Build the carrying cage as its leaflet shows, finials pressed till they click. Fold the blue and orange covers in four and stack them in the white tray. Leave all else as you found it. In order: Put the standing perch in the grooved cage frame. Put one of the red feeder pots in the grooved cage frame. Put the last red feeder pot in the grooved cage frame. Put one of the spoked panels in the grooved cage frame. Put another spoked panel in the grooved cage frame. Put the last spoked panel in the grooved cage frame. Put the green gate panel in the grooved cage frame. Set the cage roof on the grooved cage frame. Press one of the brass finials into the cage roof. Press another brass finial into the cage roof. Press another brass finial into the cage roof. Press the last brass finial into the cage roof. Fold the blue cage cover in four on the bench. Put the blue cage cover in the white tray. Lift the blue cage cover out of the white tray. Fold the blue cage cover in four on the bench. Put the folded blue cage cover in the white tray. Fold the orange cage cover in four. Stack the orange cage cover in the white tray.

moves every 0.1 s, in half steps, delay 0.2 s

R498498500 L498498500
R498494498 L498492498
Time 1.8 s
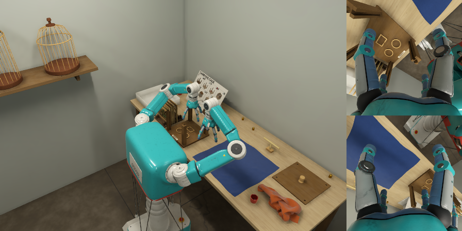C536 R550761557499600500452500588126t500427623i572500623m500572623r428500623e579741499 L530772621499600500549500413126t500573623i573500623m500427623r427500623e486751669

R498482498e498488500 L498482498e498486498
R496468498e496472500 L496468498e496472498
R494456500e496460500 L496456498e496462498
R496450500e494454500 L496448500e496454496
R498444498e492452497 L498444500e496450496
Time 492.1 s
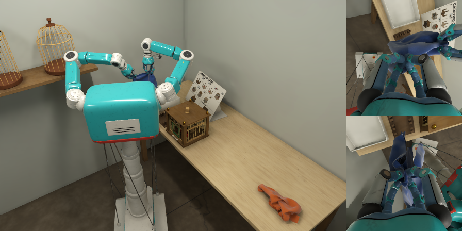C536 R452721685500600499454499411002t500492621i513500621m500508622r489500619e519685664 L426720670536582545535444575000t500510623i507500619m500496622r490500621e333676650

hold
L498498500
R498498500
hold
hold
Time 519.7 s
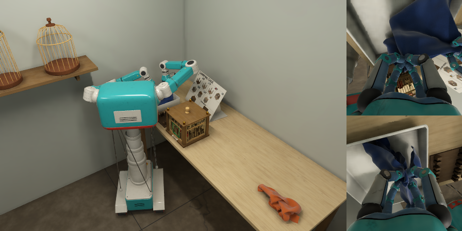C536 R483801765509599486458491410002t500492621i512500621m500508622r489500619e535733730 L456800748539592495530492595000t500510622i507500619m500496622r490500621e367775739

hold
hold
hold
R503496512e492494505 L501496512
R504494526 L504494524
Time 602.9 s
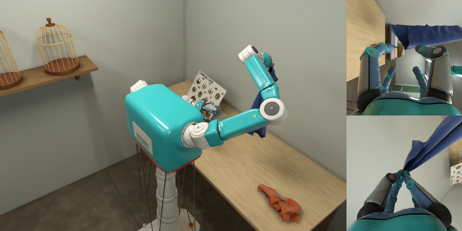C536 R620649555569550553433515573000t500494625i503500626m500507624r493500625e598655464 L563749595588509453539430560060t500537623i537500623m500463623r463500623e449742651

Ri461500469
Ri461500469
Ri461500469
Ri461500469
Ri461500469
Ri461500469
Ri461500469
Ri461500469
Ri461500469
Ri461500469
Ri461500469
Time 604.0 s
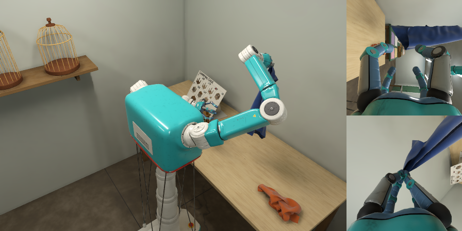C536 R620649555569550553433515573000t500494625i503500626m500507624r493500625e598655464 L563749595588509453539430560060t500537623i537500623m500463623r463500623e449742651

Ri461500469
Ri461500469
Ri461500469
Ri461500469
Ri461500469
Ri461500469
Ri461500469
Ri461500469
Ri461500469
Ri461500469
Ri461500469
Ri461500469
Ri461500469
Ri461500469
Ri461500469
Ri461500469
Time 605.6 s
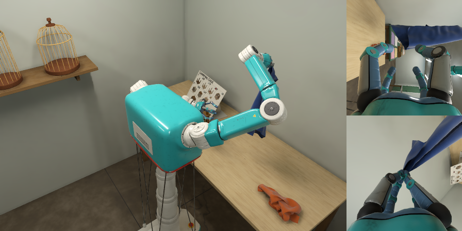C536 R620649555569550553433515573000t500494625i503500626m500507624r493500625e598655464 L563749595588509453539430560060t500537623i537500623m500463623r463500623e449742651

Ri461500469
Ri461500469
Ri461500469
Ri461500469
Ri461500469
Ri461500469
Ri461500469
Ri461500469
Ri461500469
Ri461500469
Ri461500469
Ri461500469
Ri461500469
Ri461500469
Ri461500469
Ri461500469
Ri461500469
Ri461500469
Ri461500469
Ri461500469
Ri461500469
Ri461500469
Ri461500469
Ri461500469
Ri461500469
Ri461500469
Ri461500469
Ri461500469
Ri461500469
Ri461500469
Ri461500469
Ri461500469
Ri461500469
Ri461500469
Ri461500469
Ri461500469
Ri461500469
Ri461500469
Ri461500469
Ri461500469
Ri461500469
Ri461500469
Ri461500469
Ri461500469 Lt500501500i501500500m500499500r499500500
R498496500i461500469 Lt500510500i510500500m500490500r490500500
R496496502i461500469 L500500500500498498500t500512500i513500500m500488500r488500500
R494494506i461500469 L502502500500496498500i511500500
R489492511i461500469 L504502498500494498500m500494500r494500500
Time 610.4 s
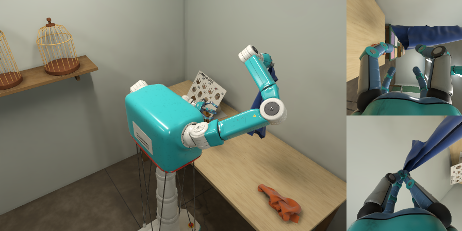C536 R620649555569550553433515573000t500494625i503500626m500507624r493500625e598655464 L563749595588509453539430560070t500542623i541500623m500459623r459500623e449743651

R487490515i461500469 L506504498500492496500
R485488521i461500469 L508506501500488494500e491552455
R482486525i461500469 L510508501498486494500e490564439
R478484531i461500469 L512510499498484494500e490568429
R476482535i461500469 L516514499498480494500e493572415
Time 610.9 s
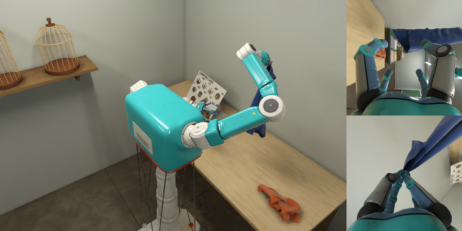C536 R618647559569550553433515573000t500494625i503500626m500507624r493500625e597652470 L565750596592505460531428562085t500549623i549500623m500451623r451500623e447754641

R471480540i461500469 L518516501499478492500e496570402
R469480546i461500469 L520516501499476490500e499566390
R467478550i461500469 L522518501499472490500e504560380
R465476552i461500469 L524520502499472490500e510550374
R465474552i461500469 L524520502499472488500
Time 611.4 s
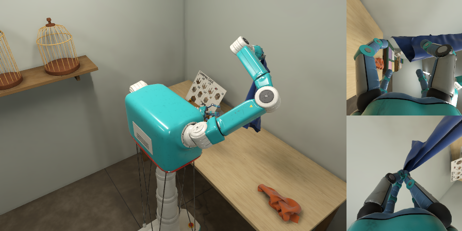C536 R611643570569550552433515573000t500494625i503500626m500507624r493500625e594648482 L570754597598498479513428568085t500549623i549500623m500451623r451500623e447771615

R467476550i461500469 L524520500499472488500
R469478548i461500469 L522518499499474490500
R471480542i461500469 L520516499499476492500
R474482536i461500469e474484534 L516512501498480494500
R478484531i461500469e476486527 L514510499500484494500
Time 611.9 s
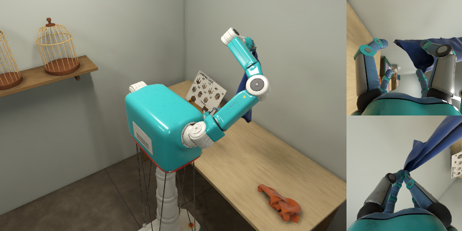C536 R602637584569550552433516573000t500494625i503500626m500507624r493500625e586643496 L577760598599488504489429569085t500549623i549500623m500451623r451500623e453777588

R480486525i461500469 L512508501500486494500
R485490521i461500469 L510506501498488494500
R487490517i461500469 L508504499498490496500
R491492511i461500469 L506504498500492498500
R494494508i461500469
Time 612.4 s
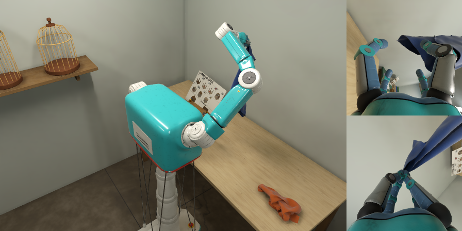C536 R598634592569550552434516573000t500494625i503500626m500507624r493500625e581640503 L581763598597483517476430567085t500549623i549500623m500451623r451500623e457776577

R496494504i461500469 L500500500500498500500
Ri461500469
Ri461500469
R498498498i461500469
Ri461500469
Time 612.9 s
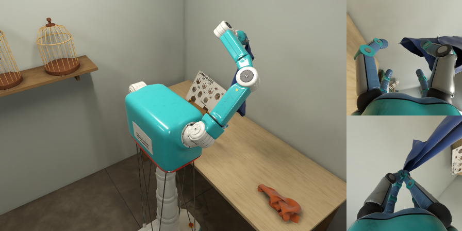C536 R597633593569550552433516573000t500494625i503500626m500507624r493500625e580640504 L581763598596483520473430566085t500549623i549500623m500451623r451500623e458776575

Ri461500469
Ri461500469
Ri461500469
Ri461500469
Ri461500469
Ri461500469
Ri461500469
Ri461500469
Ri461500469
Ri461500469
Ri461500469
Ri461500469
Ri461500469
Ri461500469
Ri461500469
Ri461500469
Ri461500469
Ri461500469
Ri461500469
Ri461500469
Ri461500469
Ri461500469
Ri461500469
Ri461500469
Ri461500469
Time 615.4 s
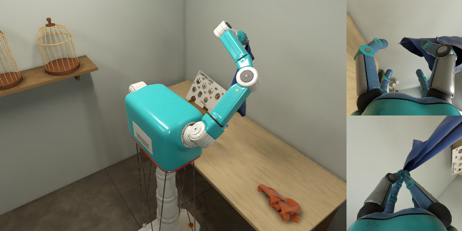C536 R597634593569550552433516573000t500494625i503500626m500507624r493500625e580640504 L581763598596483520473430567085t500549623i549500623m500451623r451500623e458776575

Ri461500469
Ri461500469
Ri461500469
Ri461500469
Ri461500469
Ri461500469
Ri461500469
Ri461500469
Ri461500469
Ri461500469
Ri461500469
Ri461500469
Ri461500469
Ri461500469
Ri461500469
Ri461500469
Ri461500469
Ri461500469
Ri461500469
Ri461500469
Ri461500469
Ri461500469
Ri461500469
Ri461500469
Ri461500469
Ri461500469
Ri461500469 Le499502510
Ri461500469
Ri461500469
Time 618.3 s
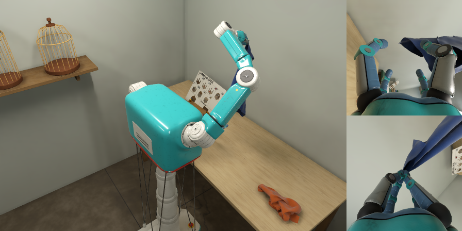C536 R597634593569550552433516573000t500494625i503500626m500507624r493500625e580640504 L581763598596483520473430567085t500549623i549500623m500451623r451500623e458776576

Ri461500469 L498496500e499502512
Ri461500469
Ri461500469
Ri461500469 L500496498500500498500e499502520
Ri461500469 L508498501t500508500i508500500m500492500r492500500e506500530
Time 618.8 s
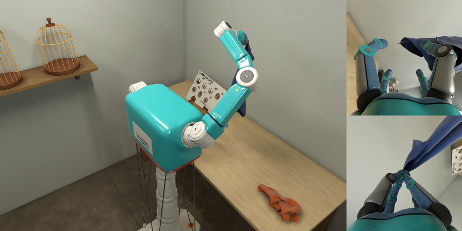C536 R597634593569550552433516573000t500494625i503500626m500507624r493500625e580640504 L581763599596483520473430567085t500549623i549500623m500451623r451500623e458776578

Ri461500469 L524502504e522498529
Ri461500469 L536502504i506500500e535494524
Ri461500469 L538500502e537494522
Ri461500469 L538498502m500499500e537492520
Ri461500469 L536498504e537490518
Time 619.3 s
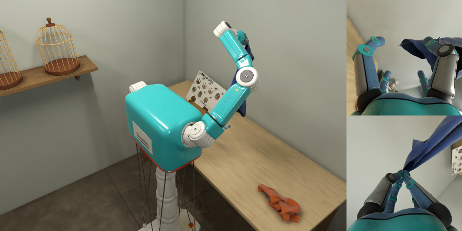C536 R597634593569550552433516573000t500494625i503500626m500507624r493500625e580640504 L587764599596482520473430567099t500556623i556500623m500444623r444500623e464775585

Ri461500469 L538496506e539488518
Ri461500469 L538496506e539488518
Ri461500469 L536494506e537488516
Ri461500469 L536490506e537486516
Ri461500469 L536488506500498500500e539484518
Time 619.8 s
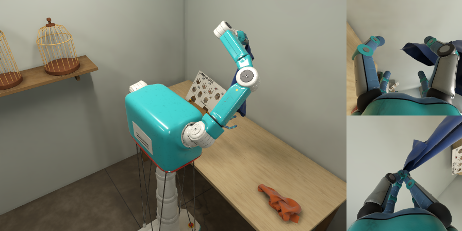C536 R597634593569550552433516573000t500494625i503500626m500507624r493500625e580640504 L598764601596482520473430566100t500557623i556500623m500443623r443500623e474772590

Ri461500469 L536486508e537482514
Ri461500469 L528488506e529486510
Ri461500469
Ri461500469 L500496500
Ri461500469
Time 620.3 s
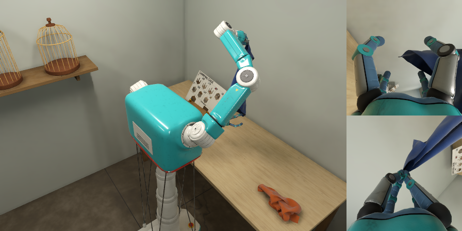C536 R597634593569550552433516573000t500494625i503500626m500507624r493500625e580640504 L606762602596482521473430566100t500557623i556500623m500443623r443500623e482769594

Ri461500469
Ri461500469
Ri461500469
Ri461500469 Lt500492500i494500500m500507500r506500500
Ri461500469 L500494498t500487500i489500500m500512500r511500500
